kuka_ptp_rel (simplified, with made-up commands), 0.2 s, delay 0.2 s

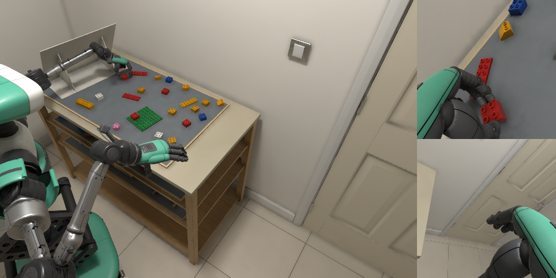R joints 136 92 -83 122 -96 79 -149, 469 -356 330, 27 0 -96, 96 1 27, 96, tips 15 -12 123, 21 106 124, 4 106 125, -13 107 122, -28 104 102. L joints 62 62 -33 61 69 -60 -8, 624 559 38, 0 0 -100, -100 -9 0, 26, tips 15 -26 124, 25 -66 125, 7 -67 125, -10 -40 60, -21 -39 55. Torso joints 173. Base. Camera 267 -927 1071, 36 58 -73, 86 -51 2

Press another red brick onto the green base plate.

L: PTP_REL {A1 1.26, A2 0.87, A3 0.28, A4 3.04, A5 -0.75, A6 -2.73, A7 2.45}
L: GRIP(11.3)
L: SET_little({little_x -0.4, little_y -1.2, little_z -1.4})
